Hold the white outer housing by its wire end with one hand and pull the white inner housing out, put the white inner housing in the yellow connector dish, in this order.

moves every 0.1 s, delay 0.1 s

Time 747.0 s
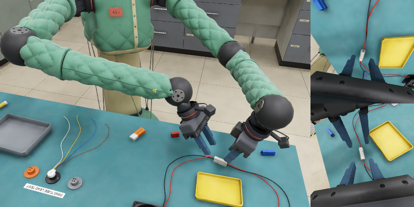C538 R545652388551581470449500414038e396582434 L556652381471594517449500414038e580620498

R511515494 L494518504500499500500
R509513496 L495514504
R506508497 L495510504
R503504499 L496505503
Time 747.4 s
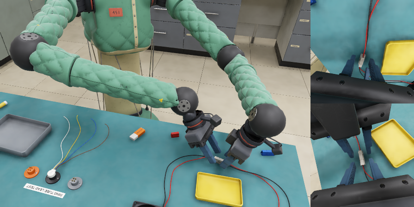C538 R549659385551581470449500414038e401586434 L554659382471594517450500413038e579624499

hold
L499498501
hold
R499499501500500500462 L499498501500500500462
hold
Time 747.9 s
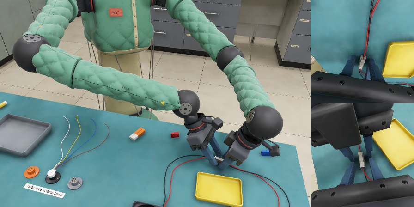C538 R550660385551581470449500414038e402587434 L554660383471594517450500413038e579625499

L499498501
hold
hold
hold
